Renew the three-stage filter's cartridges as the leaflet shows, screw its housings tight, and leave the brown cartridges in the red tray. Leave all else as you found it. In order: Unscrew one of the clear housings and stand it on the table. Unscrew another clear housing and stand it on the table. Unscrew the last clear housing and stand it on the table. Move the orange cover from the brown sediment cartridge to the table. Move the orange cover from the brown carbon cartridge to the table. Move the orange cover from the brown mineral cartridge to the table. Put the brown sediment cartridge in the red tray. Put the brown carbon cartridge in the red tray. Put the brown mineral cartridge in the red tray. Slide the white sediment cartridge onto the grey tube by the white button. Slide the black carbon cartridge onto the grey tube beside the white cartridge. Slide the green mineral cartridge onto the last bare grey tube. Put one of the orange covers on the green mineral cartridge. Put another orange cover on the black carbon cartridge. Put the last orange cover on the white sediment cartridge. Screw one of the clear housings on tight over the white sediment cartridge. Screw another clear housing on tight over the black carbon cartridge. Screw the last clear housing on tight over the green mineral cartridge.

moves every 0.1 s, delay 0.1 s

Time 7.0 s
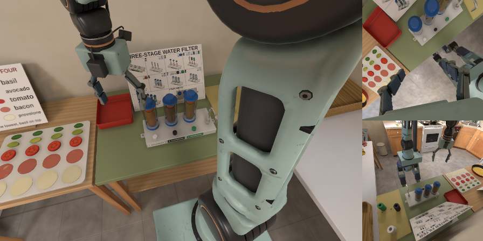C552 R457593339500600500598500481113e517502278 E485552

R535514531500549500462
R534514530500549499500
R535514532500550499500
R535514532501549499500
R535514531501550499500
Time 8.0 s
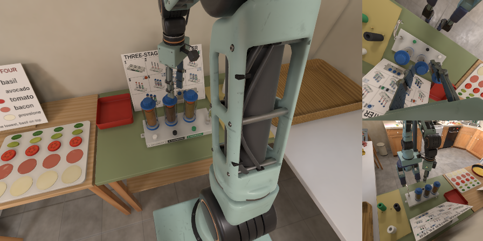C552 R496608374499600500450500413053e516506296 E485552

R530515527501543499500
R523514521501536500500
R513511512501521500500
R505506504
hold
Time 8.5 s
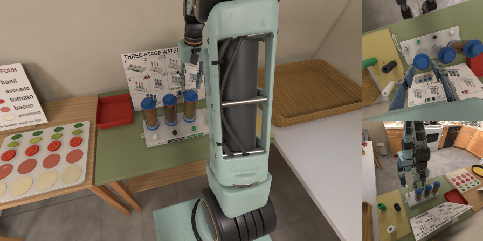C552 R512617388499600500403499477053e515512307 E485552

hold
hold
R499500500500500500500
hold
hold
hold
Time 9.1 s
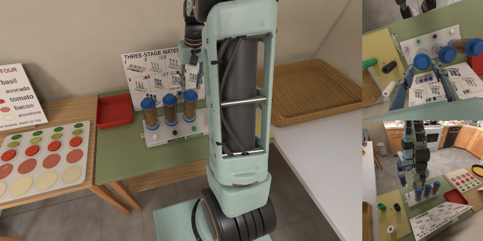C552 R512617388500600500403500477053e515512308 E485552

R501509501500501500500
R501517501
R501520501500501500500
R500517500500502500500
R500511500
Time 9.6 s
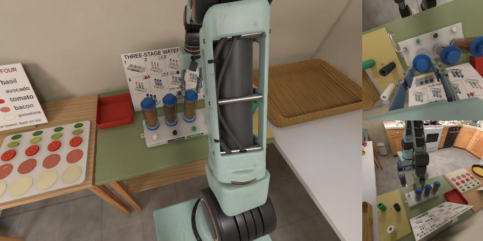C552 R512624389500600500402500478053e514513310 E485552

hold
hold
R500499500500500500473
hold
hold
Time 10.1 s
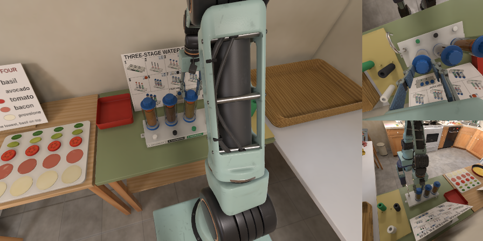C552 R512626389500600500402500479051e514514311 E485552

hold
hold
hold
hold
hold
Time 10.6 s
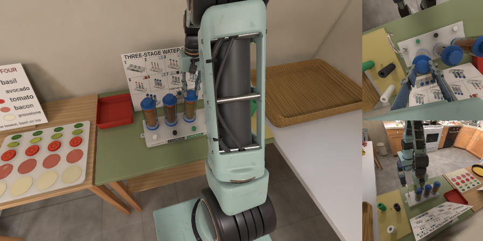C552 R512626389500600500402500479037e514514311 E485552

R499500500500494500500
R499500500500486500500
R499500500500469500500
R499500500500453500500
R500500500500446500500
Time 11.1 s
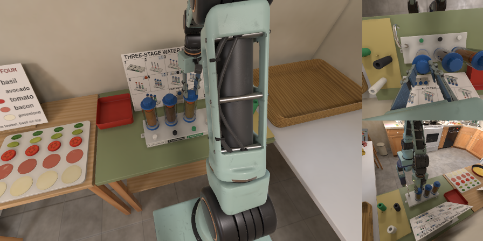C552 R512626389500600500414500448037e515514312 E485552

R500500500500445501500e515499501
R500500500500445501500
R500500500500445501500
R500500501500445501500
R500500501500446501500
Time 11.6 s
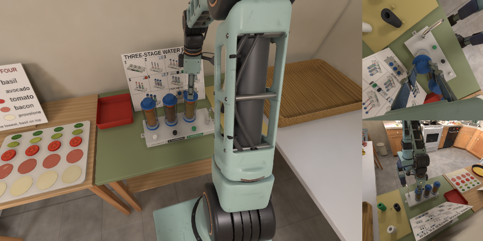C552 R512626389501600500502500400037e522514312 E485552

R500500501500445501500
R500500501500445501500
R500500501500445501500
R500500502500446501500e515502503
R500500502500446501500
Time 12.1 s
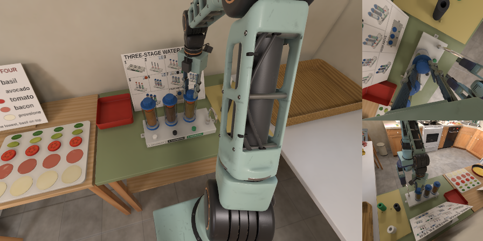C552 R512626388500600500587500451037e527514313 E485552

R499500502500446501500
R499500502500445501500
R499500502500445501500
R499499502500445501500
R499499502500445502500
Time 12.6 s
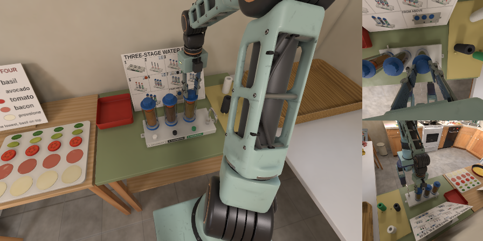C552 R513626388501600500586499551037e534515314 E485552

R498499502500446502500e517505503
R498499502500446502500
R498499502499446502500
R498499501499445501500
R498499501499445501500
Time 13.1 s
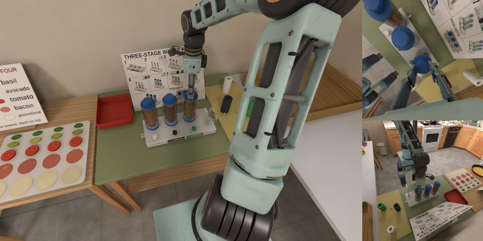C552 R513625389501600501499499600037e541517315 E485552

R498499501499446501500e519509507
R498499501499445501500
R498499501499446500500
R498499500499445500500
R498499500499445500500
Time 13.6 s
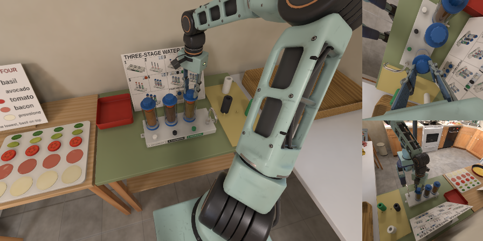C552 R513625389500600501413500550037e551521317 E485552

R498499500499446500500
R499499500500449500500
R499499500500468500500e512510505
R499499500500490500500
hold
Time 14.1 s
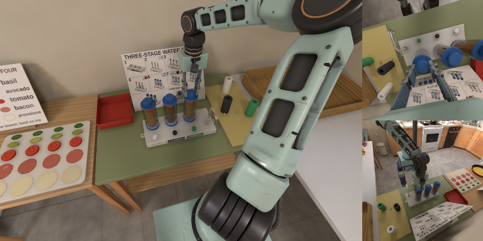C552 R512625389500600500404500473037e559527320 E485552

hold
R499499500500500500512
hold
hold
hold
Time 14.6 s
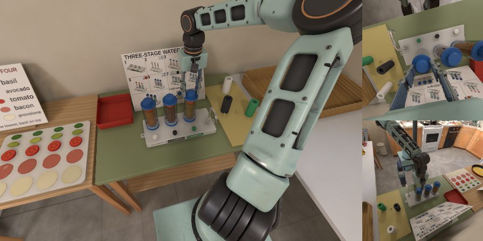C552 R512625389500600500404500472049e559527320 E485552

R501501500500503500500
R500501500500508500500
R500500500500521500500
R500500500500539500500
R500500500500551500500
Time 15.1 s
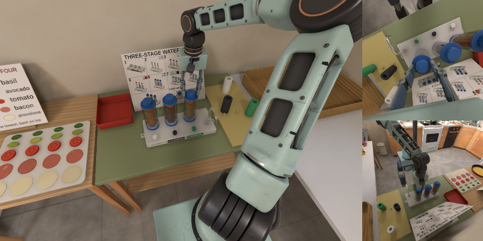C552 R512625389500600500400500496049e558526319 E485552

R500500500500555500500
R500499500500555500500
R500499499499554500500
R500500500500554499500
R500500500500554499500e486494497
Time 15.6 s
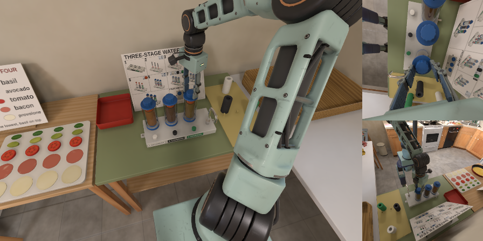C552 R512625389500600500446500584049e548520316 E485552

R500500500500555500500
R501500500500554500500
R500500500500555500500
R499500500500554500500
R500500500500554499500
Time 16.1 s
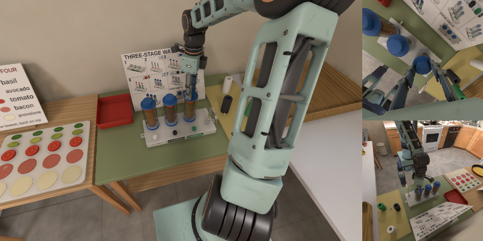C552 R512625389500600500545500589049e540516314 E485552

R500500500499555499500
R500500500500555500500
R501500500500555500500
R500500499500554500500e491498498
R500500500500554500500
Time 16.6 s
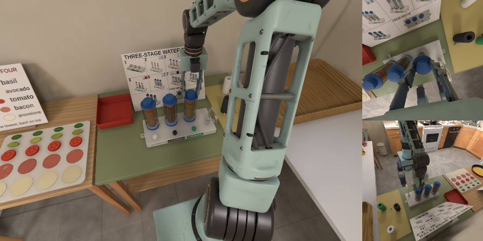C552 R512625389500600500600500506049e532514313 E485552

R500500500500554500500
R500500501500555499500
R500500500500554499500
R500500500500555500500
R500500500500555500500
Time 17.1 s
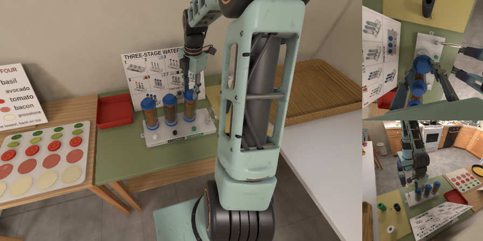C552 R512625389500600500556500417049e526514312 E485552

R500500500500554500500
R500500500500554500500e492500499
R500500500500555499500
R500500500500555499500
R500500500500554500500
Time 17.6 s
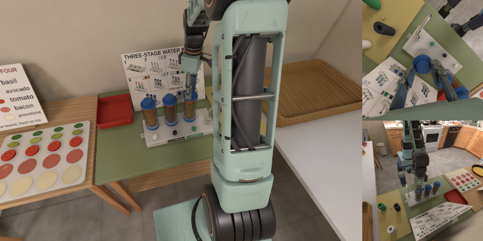C552 R512625389500600500456500410049e520513312 E485552

R500500500500554500500
R500500500500554500500
R499500500500542500500
R500500500500520500500
R500500500500505500500
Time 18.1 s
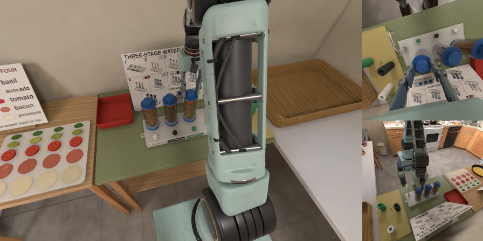C552 R512625389500600500402500478049e514514311 E485552

R501500500
R500500500500500499477
hold
R500500500
hold
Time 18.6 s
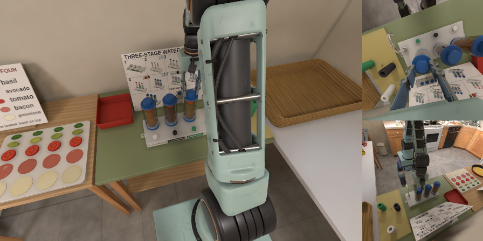C552 R512625389501600500402501480038e514514311 E485552

hold
hold
R499500500500497501500
R499500500500492501500
R499500500500478501500
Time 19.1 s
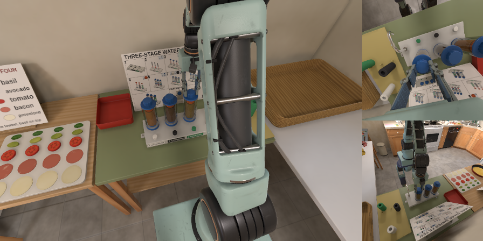C552 R512625389501600500403501476037e514514311 E485552

R500500500500460501500e512499502
R500500500499450501500
R500500500499446501500
R500500500499445501500
R500500500499445501500
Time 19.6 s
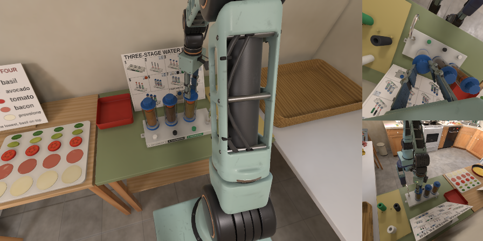C552 R512625389501600501452501412037e518513311 E485552

R500500500499446501500
R500500501499446501500
R500500501499445501500e514502504
R500500501499445500500
R500500502499445500500
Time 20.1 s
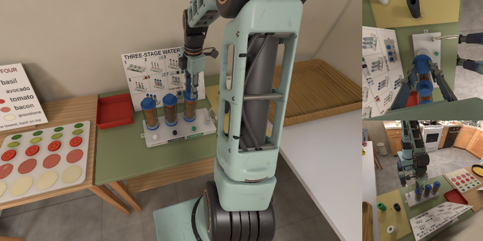C552 R512625388500600501542501409037e525513312 E485552

R500500502499446500500
R500500502499445500500
R500500502500445500500
R499500502500445500500e514503503
R499500502500445500500
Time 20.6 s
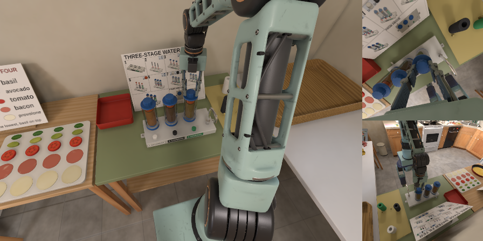C552 R513625388500600500600500501037e531514313 E485552

R499500502500445500500
R499500502500445501500
R498500502500445501500
R498500502500445501500
R498500502500445501500
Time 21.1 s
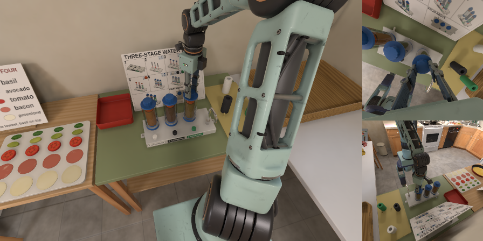C552 R513625388501600500549500587037e537516314 E485552

R498500501500446501500e518506504
R498500501500445501500
R498500501499445501500
R498500501499446501500
R498500501499446501500
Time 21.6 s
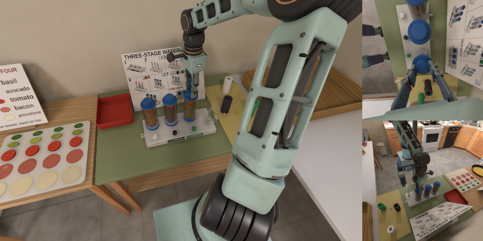C552 R513625389501600501450500586037e546518316 E485552

R498500500499446501500
R498500500499445501500
R498500500499445501500e520514508
R498500500499444501500
R499500500499458500500
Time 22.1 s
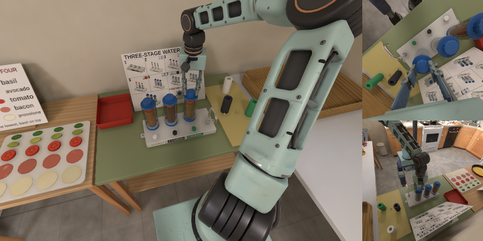C552 R512625389500600500400500501037e555523318 E485552

R499500500500480501500
hold
hold
R499500500500500500513
hold
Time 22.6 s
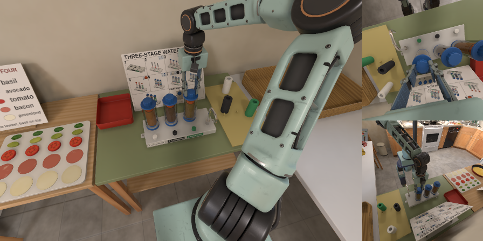C552 R512625389500600500404501473037e559526319 E485552

hold
hold
hold
R500501500500505501500
R500501500500513500500
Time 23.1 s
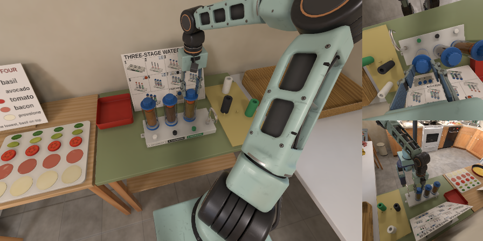C552 R512625389500600500404500474050e558526319 E485552

R501500500500530500500
R500499500500547500500
R500500500500554500500
R500500500500555500500
R500500500500555500500e485492496
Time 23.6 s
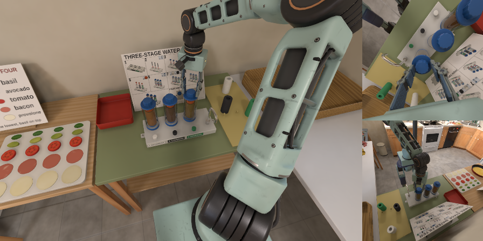C552 R512625389500600500411500545050e552522317 E485552

R500499499500555500500
R500500500500555500500
R500500500499554500500
R500500500499554500500
R500499500500555499500
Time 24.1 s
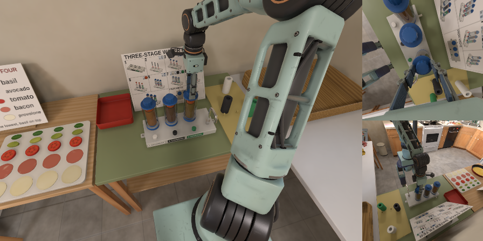C552 R512625389499600500495500600050e544518315 E485552

R500500500500554499500
R500500500500554499500
R500500500500555500500e490497498
R500500500500555500500
R500500500500555500500
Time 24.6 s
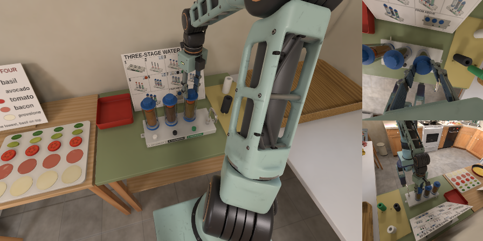C552 R512625389500600500584500554050e536515314 E485552

R500500500500554500500
R500500500500554500500
R500500500500554499500
R500499500500555499500
R500500500500555500500
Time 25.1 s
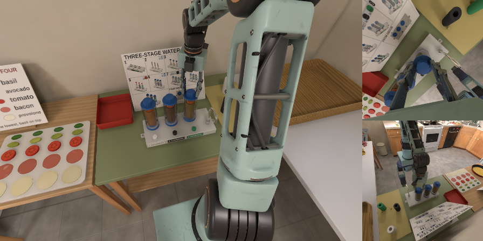C552 R512625389500600500590500456050e529514312 E485552

R501500500500555500500
R500500500500554500500e493500499
R500500500500555500500
R500500500500554500500
R500500500500554500500
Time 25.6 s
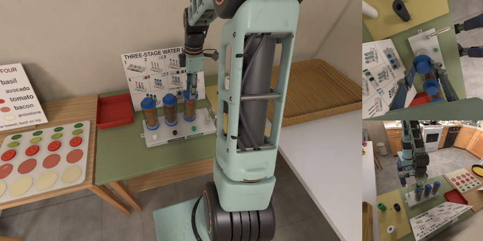C552 R512624389500600500506500400050e524513312 E485552

R500500500500554499500
R500500500500555499500
R499500500500554500500
R500500500500555500500
R501500500500551500500
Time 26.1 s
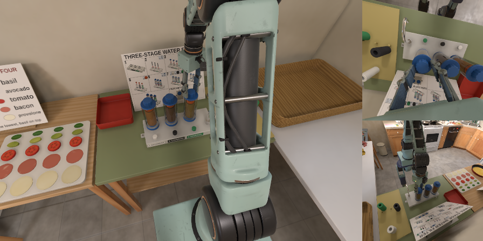C552 R512624389500600500417500444050e517513311 E485552

R500500500500531500500
hold
hold
R500500500500500500477
hold
